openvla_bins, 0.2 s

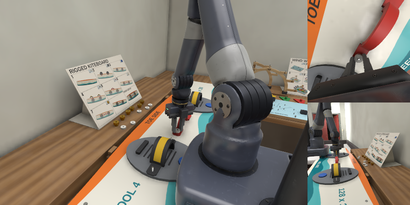R 104 116 814, -3 91 42, 93 -13 35, 25. Base. Camera 477, 3 -91 -42

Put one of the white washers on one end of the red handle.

129 131 130 128 128 128 3 128 128 128
